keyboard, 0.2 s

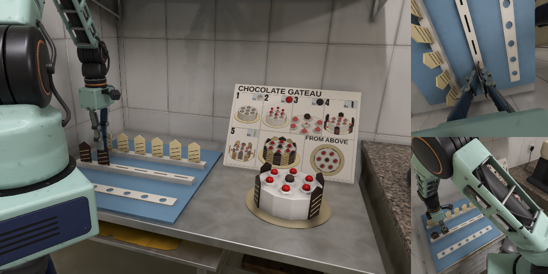R -326 349 919, 0 100 1, -30 1 -95, 12. Base. Camera 1251, 1 33 94, 100 -2 0

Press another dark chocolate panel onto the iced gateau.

> f2
